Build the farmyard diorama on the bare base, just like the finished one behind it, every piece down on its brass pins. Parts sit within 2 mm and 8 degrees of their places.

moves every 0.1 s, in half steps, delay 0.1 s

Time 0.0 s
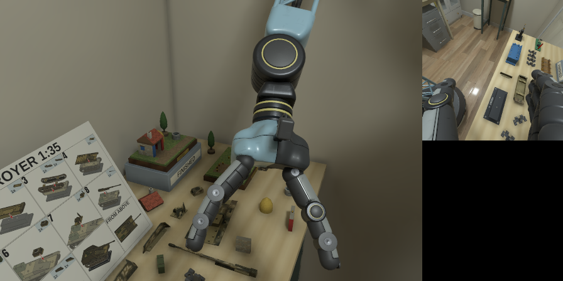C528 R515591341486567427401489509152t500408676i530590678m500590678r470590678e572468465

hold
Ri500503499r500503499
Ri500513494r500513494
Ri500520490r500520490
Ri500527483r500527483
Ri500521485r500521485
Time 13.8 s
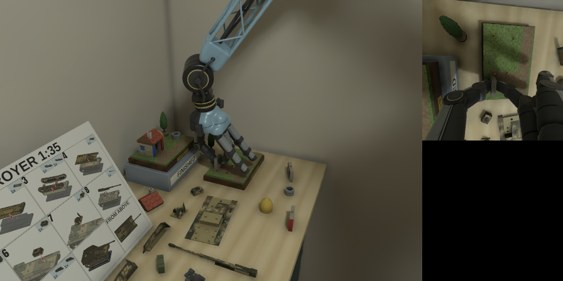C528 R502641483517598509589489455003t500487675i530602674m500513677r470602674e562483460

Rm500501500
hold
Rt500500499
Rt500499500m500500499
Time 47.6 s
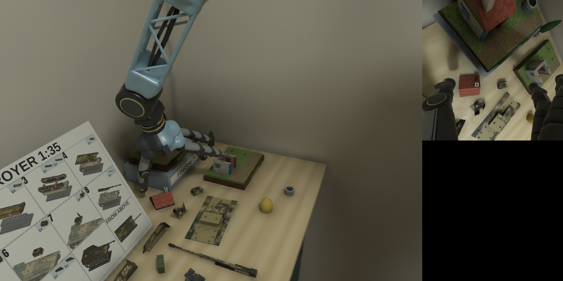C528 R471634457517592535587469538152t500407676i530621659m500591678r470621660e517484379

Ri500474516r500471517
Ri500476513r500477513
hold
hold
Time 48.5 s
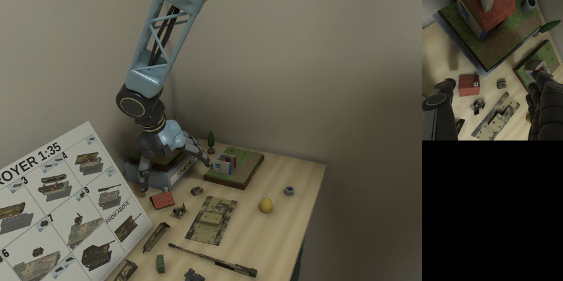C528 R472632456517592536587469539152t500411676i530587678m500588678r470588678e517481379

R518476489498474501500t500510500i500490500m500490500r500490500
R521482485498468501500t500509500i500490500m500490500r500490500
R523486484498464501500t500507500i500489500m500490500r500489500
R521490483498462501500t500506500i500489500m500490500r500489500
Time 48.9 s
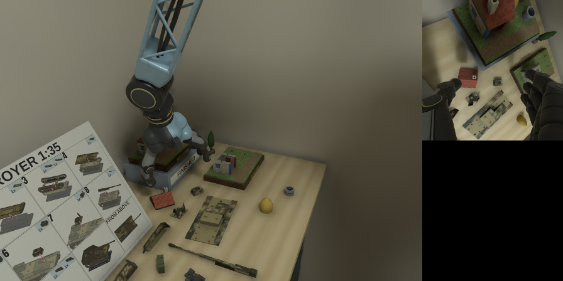C528 R475628454509593537577471556129t500423676i530574678m500575679r470575679e518470378

R518492487496462501500t500506500i500489500m500489500r500489500
R520494489496462499500t500507500i500489500m500489500r500489500
R518494489496464499500t500508500i500489500m500489500r500489500
R516494488496464499500t500508500i500489500m500489500r500489500
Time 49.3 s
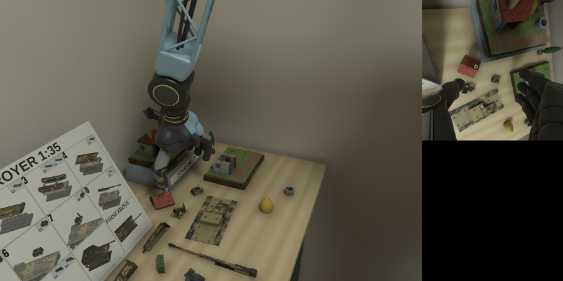C528 R479626451498593536558472577108t500430676i530560678m500561678r470561678e520461382

R515496490496462499500t500509500i500489500m500489500r500489500
R513496491496462499500t500509500i500489500m500489500r500489500
R513496491496462499500t500510500i500495500m500495500r500495500
R511496491496462499500t500510500i500495500m500495500r500495500
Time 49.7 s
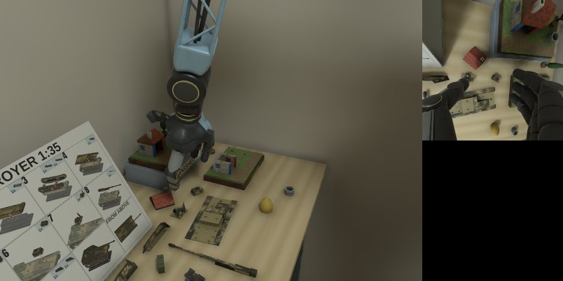C528 R482625448489594531534474590086t500439676i530547678m500548678r470548678e523455389

R510498493496464499500t500510500m500496500r500496500
R510500495496464499500t500510500
R506498493496462499500t500501499i500498499
R506498495496462499500t500508499i500494499m500494499r500494499
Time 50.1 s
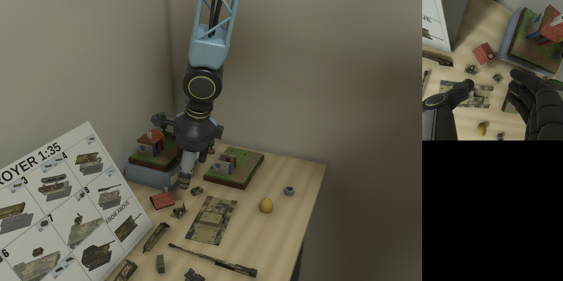C528 R483625447482595525506475597071t500450676i530544678m500544679r470544678e527451399

R506498495496462499500t500502500i500499500m500499500r500500499
R503498497497462497500t500503500m500499500r500499500
R501498496497462497500t500501500i500503500m500502500r500503500
R501498498497462497500i500502500
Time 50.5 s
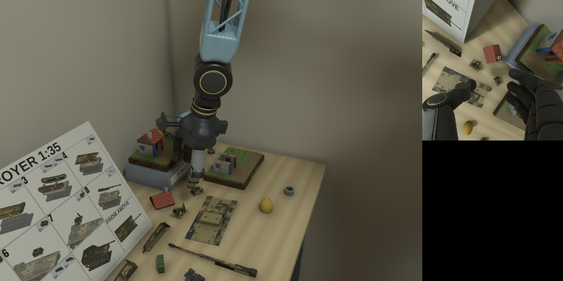C528 R484625445478596518478477595066t500453676i530542678m500542678r470542678e532449410

R501500498497464497500t500501500r500501500
R496500499497464497500
R494500498497462497500
R496500501497462497500
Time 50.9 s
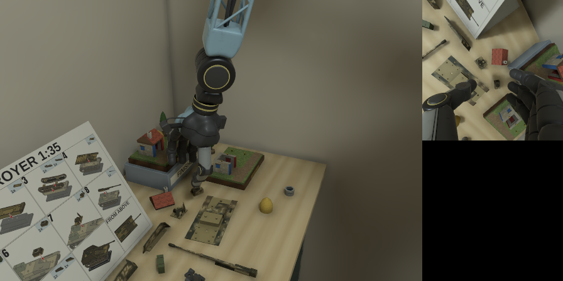C528 R483625445476597510452480585066t500454676i530543678m500543678r470543678e540450425

R496500501499462498500e550518585
R494500500499462498500e553522584
R491500502499462498500
R491502502499462498500
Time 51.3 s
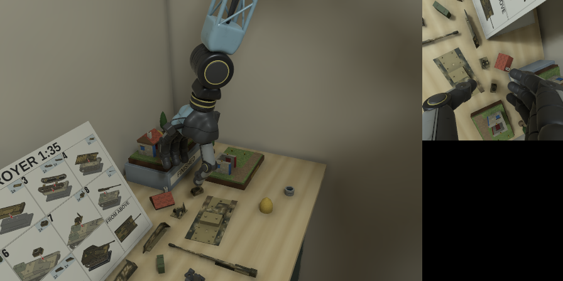C528 R482625444477597502429482568066t500454676i530543678m500543678r470543678e550454441

R489500503499462498500
R487502502499462496500
R484502504499462496500
R485504502499462498500
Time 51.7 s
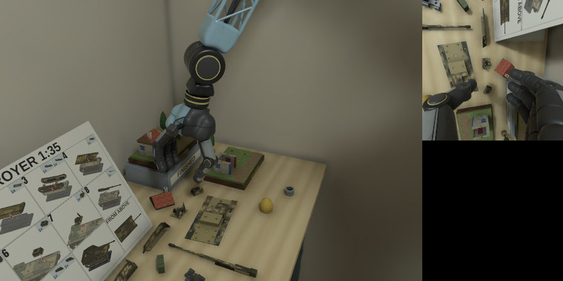C528 R479625445481598496412484544066t500454676i530543678m500543678r470543678e559463454

R484504504501464498500
R482502505501464498500
R480504505501462498500
R480506505503462497500
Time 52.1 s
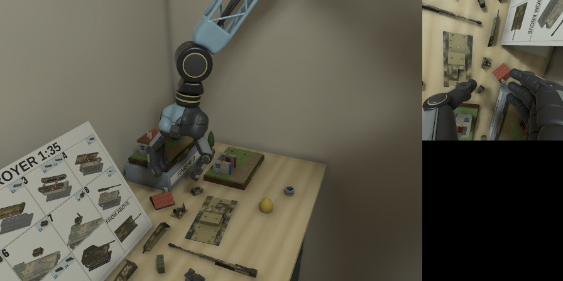C528 R475626446484598491403486518066t500454676i530543678m500543678r470543678e564473460

R479506507503462497500
R476504503502462499500
R476508505502462499500
R475510507502462499500e492546498
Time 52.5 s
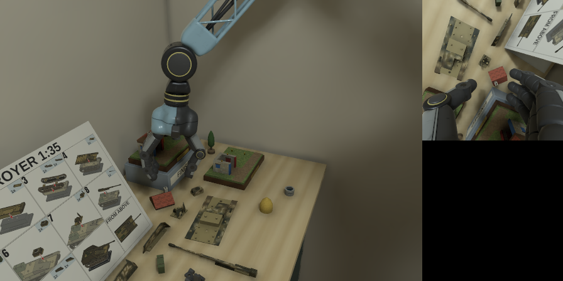C528 R470627447489599489401488489066t500454676i530543678m500543678r470543678e563481460

R475514507502464499500e493546496
R474518509502466499500e486546492
R477524508502470499500
R484536504502480499500
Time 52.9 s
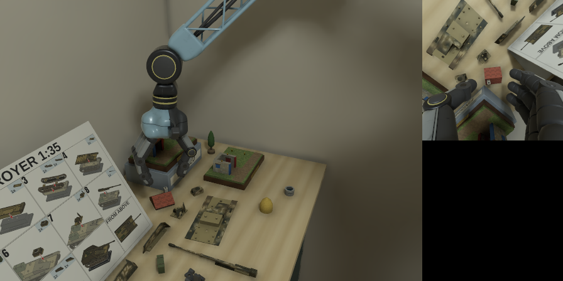C528 R465631449494599488408490463066t500454676i530543678m500543678r470543678e560492458

R491538502502490501500
R498526499
R502510501
hold
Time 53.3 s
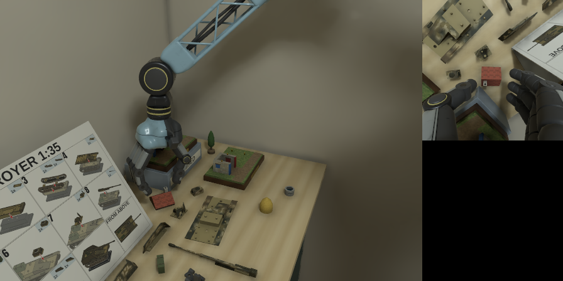C528 R463637449495599488411491456066t500454676i530543678m500543678r470543678e558497457

hold
R500500500
hold
Rt500502500i500498500m500498500r500498500
R502508501t500503500i500499500r500499500
R500518500t500508499i500496500m500496500r500496500
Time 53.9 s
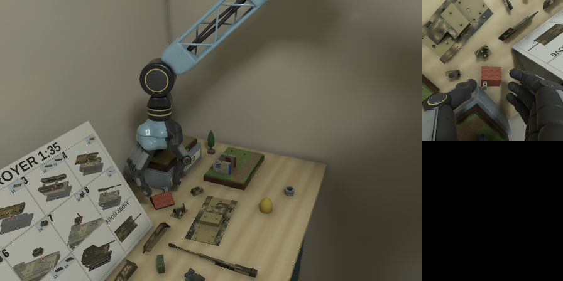C528 R463637449495599489411490456065t500455676i530543678m500543678r470543678e558497457

R501530498t500502500i500499500m500499500r500499500
R501536498t500499500
R501536498
R500526500e499526496
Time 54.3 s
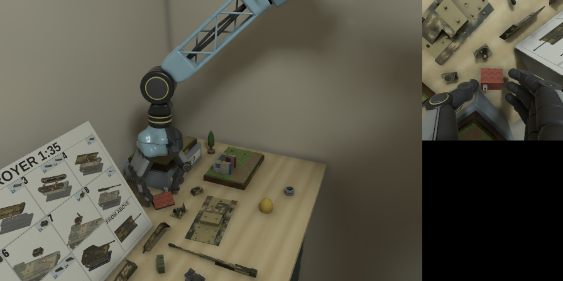C528 R463644449495599488410491456060t500457676i530541678m500541678r470541678e557503455

R501516498t500499500
R502508501
R500502500
hold
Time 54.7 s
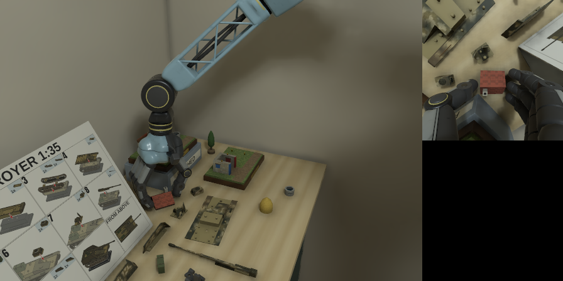C528 R463647449495599488410490456061t500456676i530541678m500541678r470541678e557506454

Rt500502500i500498500m500498500r500498500
Rt500505500i500495500m500495500r500495500
Rm500495500
Rt500505500i500495500m500495500r500495500
Ri500499500m500498500r500499500
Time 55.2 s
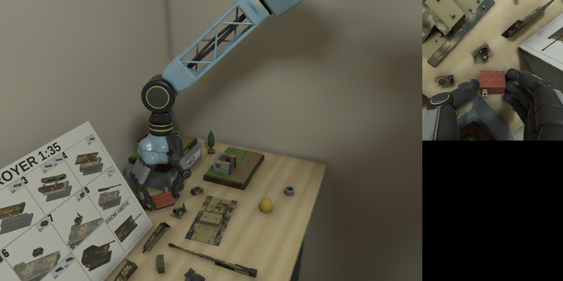C528 R463647449495599489410490456052t500461676i530536678m500536678r470536678e557506454

Rt500510498i500495499m500495499r500495499
Rt500517496i500492499m500491498r500492499
R500494500i500492498m500490497r500492498
R500488500t500512497i500494499m500489498r500494499
R500480500t500507499i500499500m500489499r500497500
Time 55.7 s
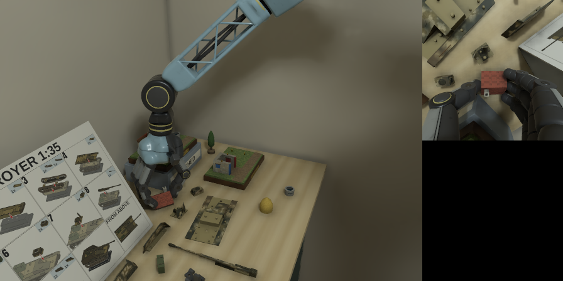C528 R463647449495599489411490456049t500466675i530529676m500539678r470531677e557505455

R502472501t500504499i500502501m500490499r500499500
R502472501t500503500i500503501m500491499r500500501
R502476501t500502500i500503501m500492499r500501500
R500484500t500501500i500503501m500493499r500502500
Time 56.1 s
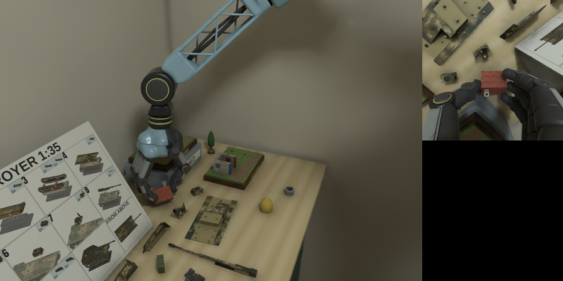C528 R464642449495599489411490456050t500465676i530530677m500538679r470531678e558500456

R500492500t500501500
R501498498t500501500
Ri500501500r500501500
Ri500501500m500495499
